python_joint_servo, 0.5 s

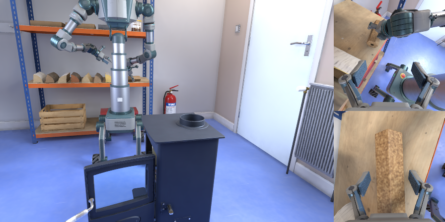R joints 9 9 -49 79 -29 -68 -46, 440 -108 636, 59 -28 -76, -80 -33 -50, 84. L joints -20 37 -21 124 -116 47 -37, 278 94 803, 28 -77 -57, -86 -47 22, 96. Torso joints 407. Base. Camera -1826 -70 946, 94 -18 -28, -17 -98 3
right.servo_j([0.164, 0.151, -0.852, 1.373, -0.508, -1.193, -0.808])
right.gripper.move(0.084)
left.servo_j([-0.345, 0.654, -0.363, 2.172, -2.025, 0.820, -0.640])
left.gripper.move(0.096)
torso.move(0.407)
base.move(0.000, 0.000, 0.000)

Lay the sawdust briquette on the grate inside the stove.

right.servo_j([0.164, 0.151, -0.852, 1.369, -0.506, -1.188, -0.808])
right.gripper.move(0.044)
